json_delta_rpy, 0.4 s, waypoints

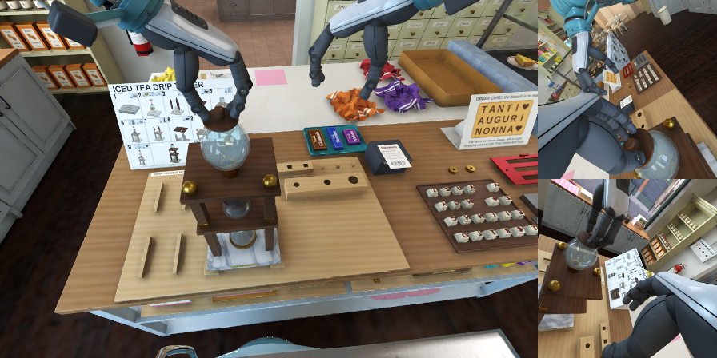R 466 -159 1242, 0 0 -100, 64 77 0, 65, tips 15 7 124, 24 86 125, 6 87 125. L 427 37 1233, 0 0 -100, -26 96 0, 26, tips 15 -26 124, 24 -68 125, 6 -68 125. Base. Camera 117 -7 1443, 63 -6 -78, -10 -100 0

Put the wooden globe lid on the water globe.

{"right": {"grip": 0.68, "thumb": {"thumb_x": 0.1, "thumb_y": -1.1, "thumb_z": 0.0}, "index": {"index_x": 0.0, "index_y": 0.2, "index_z": 0.0}, "middle": {"middle_x": -0.1, "middle_y": 0.6, "middle_z": 0.0}}, "left": {"position": {"x": 0.1, "y": 0.2, "z": 17.0}, "thumb": {"thumb_x": 0.0, "thumb_y": -0.1, "thumb_z": 0.0}, "index": {"index_x": 0.5, "index_y": 0.3, "index_z": 0.0}, "middle": {"middle_x": 0.0, "middle_y": -0.1, "middle_z": 0.0}}}
